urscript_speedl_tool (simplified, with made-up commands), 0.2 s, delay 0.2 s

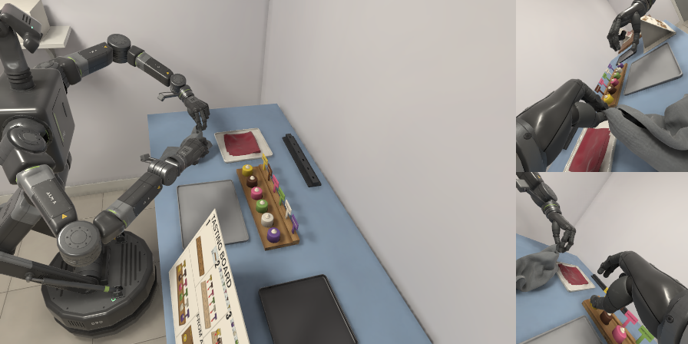R -163 768 966, 31 73 60, 34 -68 65, 46, tips 15 17 124, 24 77 125, 6 78 125, -10 40 66, -21 39 59. L -184 807 1198, 36 87 -33, -55 49 67, 0, tips 14 -40 125, 24 -48 125, 6 -49 125, -10 -43 56, -22 -42 51. Base. Camera 1770, 5 66 75, 100 -7 0

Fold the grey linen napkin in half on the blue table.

right: speedl(in_tool([0.000, 0.000, 0.000, 0.00, 0.00, 0.00]), a=5)
right: rq_move(134)
right: set_thumb([0.000, 0.000, 0.000])
right: set_index([0.000, 0.000, 0.000])
right: set_middle([0.000, 0.000, 0.000])
right: set_ring([0.000, 0.000, 0.000])
right: set_little([0.000, 0.000, 0.000])
left: speedl(in_tool([0.016, -0.063, -0.087, 0.58, -0.18, -0.32]), a=5)
left: rq_move(255)
left: set_thumb([0.000, 0.000, 0.000])
left: set_index([0.000, 0.000, 0.000])
left: set_middle([0.000, 0.000, 0.000])
left: set_ring([0.000, 0.000, 0.000])
left: set_little([0.000, 0.000, 0.000])
set_base([0.000, 0.000, 0.00])
